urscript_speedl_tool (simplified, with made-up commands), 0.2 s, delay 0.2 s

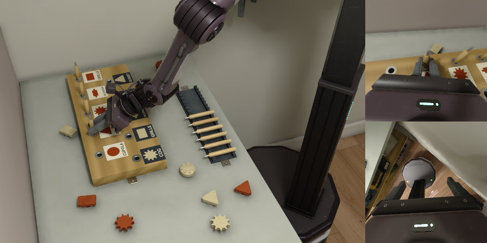R 235 799 1444, 0 100 0, 48 0 88, 110. L -265 929 951, -82 57 -8, -10 0 99, 17. Base. Camera 1788, 0 69 72, 100 0 0

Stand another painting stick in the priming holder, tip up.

right: speedl(in_tool([0.000, 0.000, 0.000, 0.00, 0.00, 0.00]), a=5)
right: rq_move(0)
left: speedl(in_tool([-0.007, 0.001, -0.071, 0.02, -0.03, -0.01]), a=5)
left: rq_move(203)
set_base([0.000, 0.000, 0.00])
